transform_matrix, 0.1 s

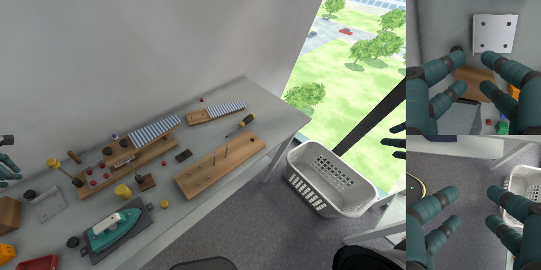R 300 -479 1153, 42 11 -90, 53 -84 14, 27, tips 19 -22 131, 19 21 131, -19 21 131, -19 -22 131. L 455 538 968, 0 0 -100, -81 -58 0, 14, tips 19 15 131, 19 -15 131, -19 -15 131, -19 15 131. Base. Head -8 51. Camera 128 -11 1469, 62 -9 -78, -15 -99 0
right matrix: 0.738 0.530 0.419 0.300 0.536 -0.837 0.115 -0.479 0.411 0.140 -0.901 1.153; gripper: 0.027; thumb: 0.019 -0.022 0.131; index: 0.019 0.021 0.131; middle: -0.019 0.021 0.131; ring: -0.019 -0.022 0.131
left matrix: 0.582 -0.813 0.000 0.455 -0.813 -0.582 -0.002 0.538 0.001 0.001 -1.000 0.968; gripper: 0.014; thumb: 0.019 0.015 0.131; index: 0.019 -0.015 0.131; middle: -0.019 -0.015 0.131; ring: -0.019 0.015 0.131
base: 0.000 0.000 0.000
head: -0.146 0.886

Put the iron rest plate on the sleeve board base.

right matrix: 0.737 0.529 0.420 0.300 0.536 -0.837 0.114 -0.478 0.412 0.141 -0.900 1.153; index: 0.019 0.022 0.131; middle: -0.019 0.022 0.131
left matrix: 0.582 -0.813 0.001 0.455 -0.813 -0.582 -0.002 0.538 0.002 0.000 -1.000 0.925; index: 0.019 -0.016 0.131; ring: -0.019 0.016 0.131
